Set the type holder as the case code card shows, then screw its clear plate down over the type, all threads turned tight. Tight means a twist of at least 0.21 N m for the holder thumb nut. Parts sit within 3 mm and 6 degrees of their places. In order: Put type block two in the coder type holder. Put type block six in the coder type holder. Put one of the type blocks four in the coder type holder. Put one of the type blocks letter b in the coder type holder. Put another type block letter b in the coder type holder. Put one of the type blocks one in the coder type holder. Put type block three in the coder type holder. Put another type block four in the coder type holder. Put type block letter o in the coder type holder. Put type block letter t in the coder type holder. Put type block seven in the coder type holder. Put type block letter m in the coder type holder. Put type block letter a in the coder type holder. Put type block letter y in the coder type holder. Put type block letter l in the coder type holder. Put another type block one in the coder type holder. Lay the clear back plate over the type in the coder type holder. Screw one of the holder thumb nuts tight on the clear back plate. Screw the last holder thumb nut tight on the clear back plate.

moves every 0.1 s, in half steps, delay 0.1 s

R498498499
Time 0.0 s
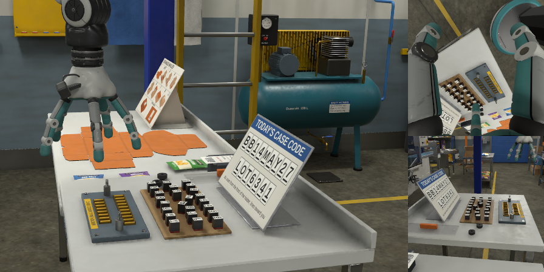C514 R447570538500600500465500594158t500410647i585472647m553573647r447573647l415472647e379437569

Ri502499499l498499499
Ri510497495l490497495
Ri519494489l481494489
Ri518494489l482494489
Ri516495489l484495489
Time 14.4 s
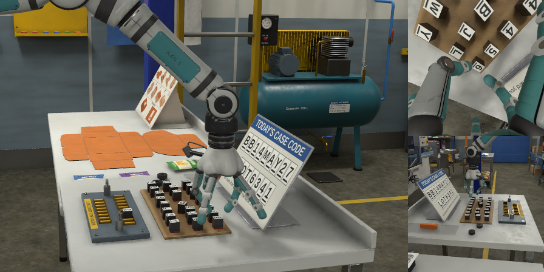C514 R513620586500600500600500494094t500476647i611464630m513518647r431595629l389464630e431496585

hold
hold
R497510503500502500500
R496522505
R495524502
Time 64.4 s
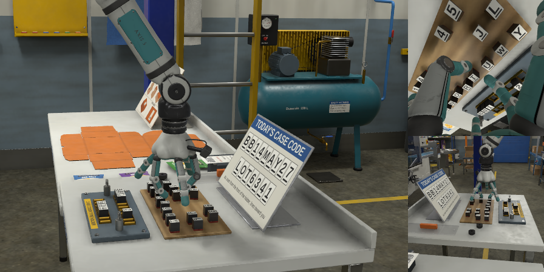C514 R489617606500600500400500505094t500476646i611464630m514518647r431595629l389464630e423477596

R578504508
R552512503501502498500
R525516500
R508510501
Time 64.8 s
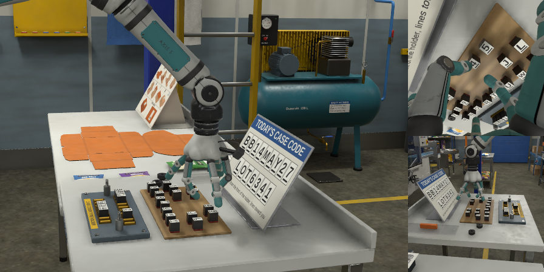C514 R506619608500600500400500506094t500476646i611464630m514518647r431595629l389464630e428490596

hold
hold
hold
R498512499
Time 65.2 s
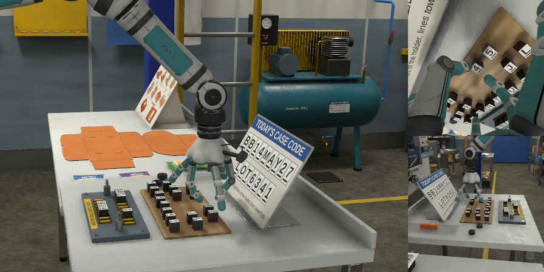C514 R507620608500600500400500506094t500476646i611464630m514518647r431595629l389464630e429492596

R497524503
R497524503
R498518499
R497512497
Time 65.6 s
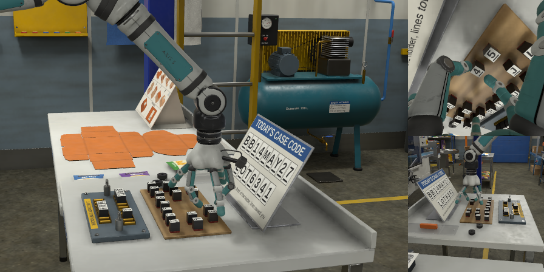C514 R507624609500600500400500506094t500476646i611464630m514518647r431595629l389464630e430495597

R496510499
hold
hold
hold
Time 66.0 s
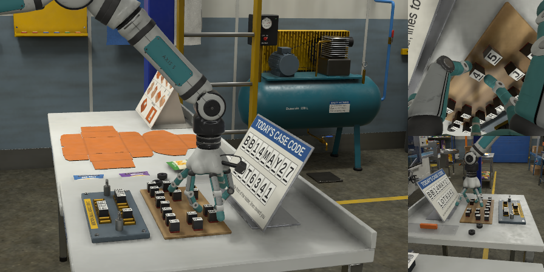C514 R507627609500600500400500506094t500476646i611464630m514518647r431595629l389464630e430497597

hold
Rt500506500m496495500
hold
hold
hold
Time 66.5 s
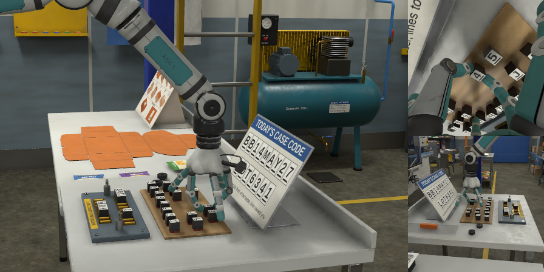C514 R507627609501600501400500506088t500480647i611464630m511515647r431595629l389464630e430497597

Rt500503500m498497499
Rt500504500m497495498
Rt500505499m496494497
Rt500505498m496493496
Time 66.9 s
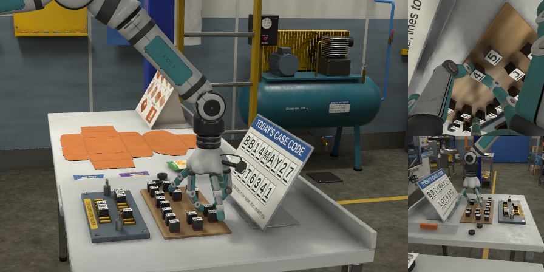C514 R507627609501600500400501506087t500481648i611464630m510514648r431595629l389464630e430497597

Rt500505497m496492495
Rt500504496m497491495
hold
hold
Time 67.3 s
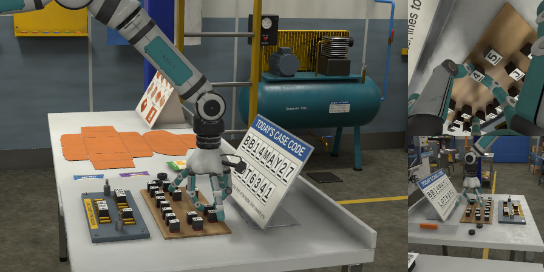C514 R507627609501600500400500506086t500481646i611464630m509514647r431595629l389464630e430497597

R499482497
R496464499
R478454501
R454456505
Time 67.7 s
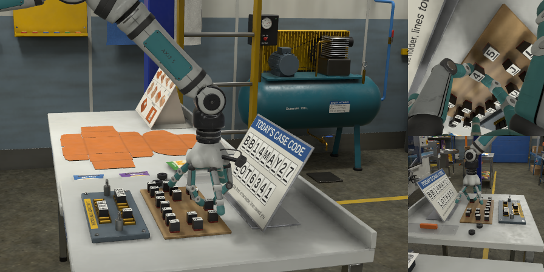C514 R506622609501600501400501506086t500481646i611464630m509513647r431595629l389464630e429494597

R423470509497498501500
R400486514
R389496514499496502500
R388498512
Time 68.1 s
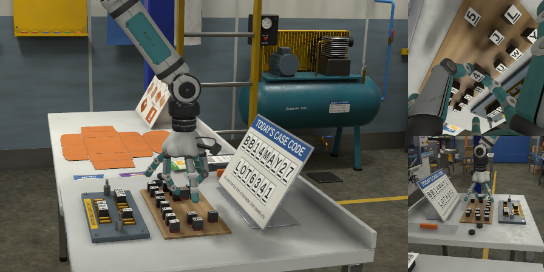C514 R489617611501600499400501505086t500481646i611464630m509513647r431595629l389464630e423479598

R388498512500496500500
R390498513
R401500512
R416502509501498503500
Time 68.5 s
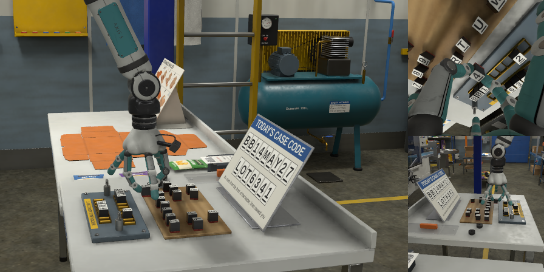C514 R465617614501600499400501503086t500481646i611464630m509513647r431595629l389464630e416467601

R439502506
R461504501
R481504500
R492500499
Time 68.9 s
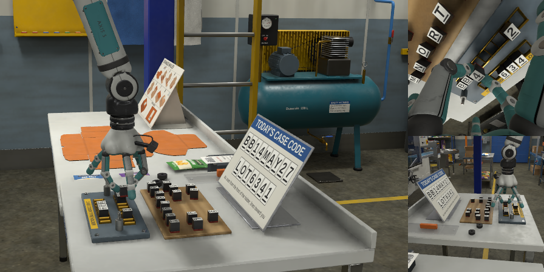C514 R454618616500600500400500502086t500481646i611464630m509513647r431595629l389464630e412463603

hold
hold
R499510496
R498520493
R498522495
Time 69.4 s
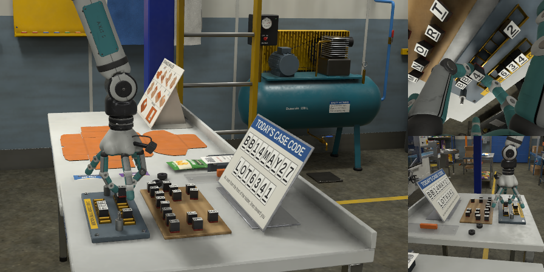C514 R453619616500600500400500502086t500481646i611464630m509513647r431595629l389464630e412464604

R499518497
R498514499
R498510499
R499508497
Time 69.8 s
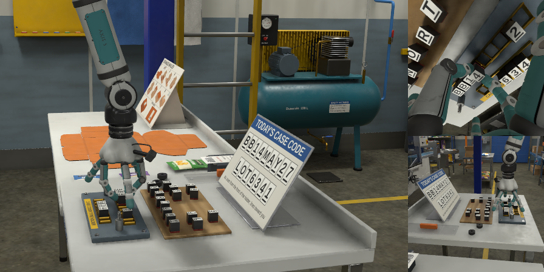C514 R453623615500600500400500502086t500481646i611464630m509513647r431595629l389464630e415467604

R499506497
R499504497
R499502497
hold
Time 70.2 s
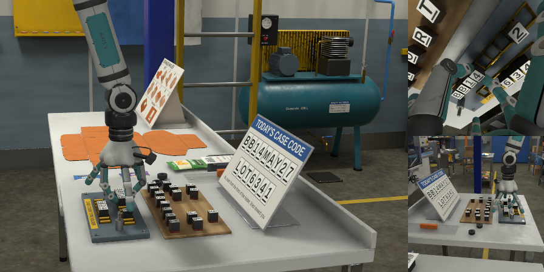C514 R453625615500600500400500502086t500481646i611464630m509513647r431595629l389464630e415468604

hold
Rt500497500m503504500
Rt500495500m504506500
Rt500494500m504506500
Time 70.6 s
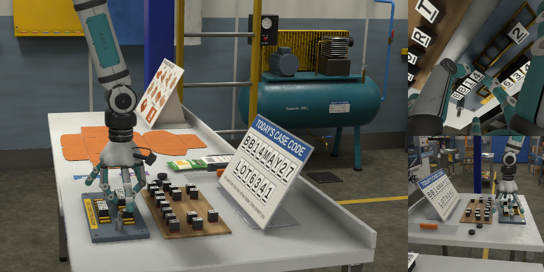C514 R453625615500600500400500502087t500480646i611464630m510514646r431595629l389464630e416468604

Rt500498500
Rt500501500m500499500
Rt500502501
hold
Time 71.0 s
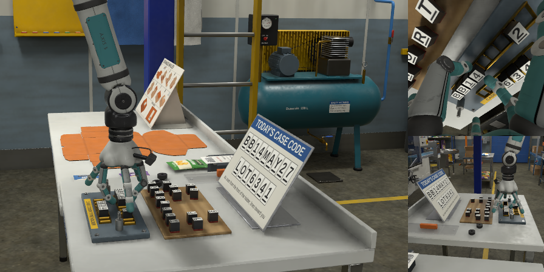C514 R453625615500600500400500502093t500477646i611464630m513519646r431595629l389464630e416468604

hold
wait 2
R498484499
R502470501
R519468513
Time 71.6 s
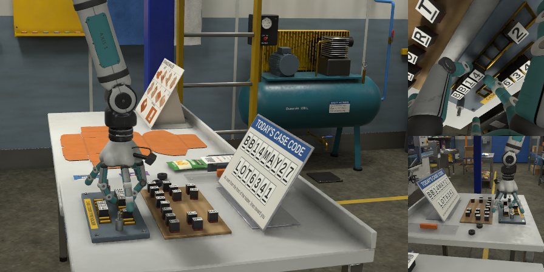C514 R453624615500600500400500502092t500477647i611464630m512517646r431595629l389464630e415467604

R541474529
R563484545498502499500
R573494553498504499500
R568498549
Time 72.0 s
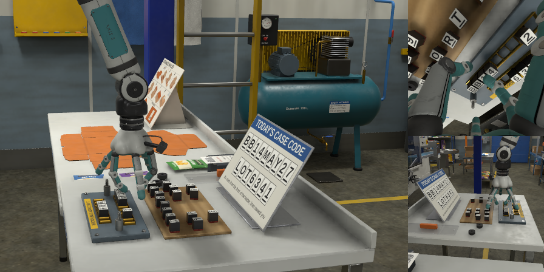C514 R461619621500600499400500503092t500477647i611464630m512517646r431595629l389464630e414467606

R558500541503502499500
R540504526
R523508514
R509506505
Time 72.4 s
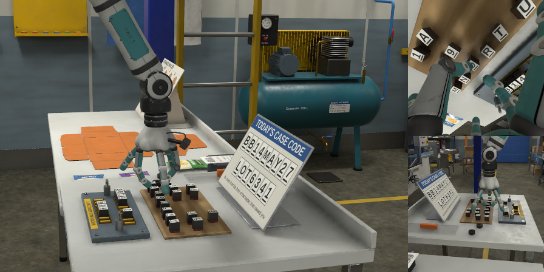C514 R474620631500600500400500504092t500477647i611464630m512517646r431595629l389464630e417474610

hold
hold
hold
R496510499500502500500
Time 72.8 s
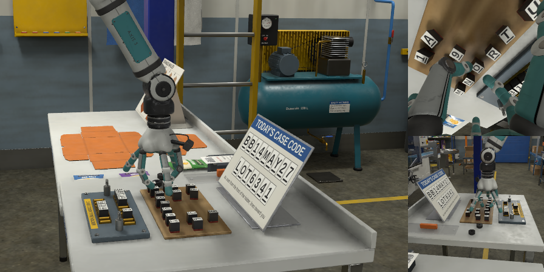C514 R475621632500600500400500504092t500477647i611464630m512517646r431595629l389464630e418476611

R496522499
R498524499
R501518498
R499512497
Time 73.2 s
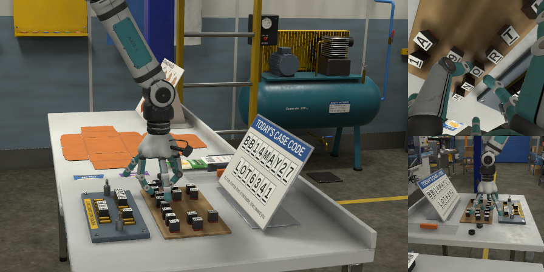C514 R475625632500600500400500505092t500477647i611464630m512517646r431595629l389464630e419478611

R499508497
hold
hold
hold
